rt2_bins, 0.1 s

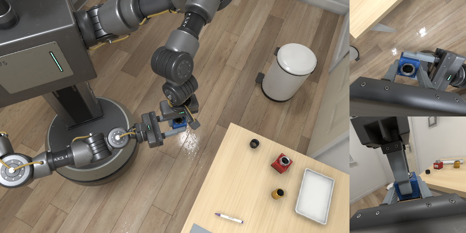R 421 386 100, 10 99 0, 99 -10 1, 45. L 419 381 113, 0 0 -100, -11 -99 0, 45. Camera 769 211 930, -41 18 -90, 38 92 1

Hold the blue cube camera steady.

0 128 128 128 128 128 128 174 128 128 128 128 128 128 126
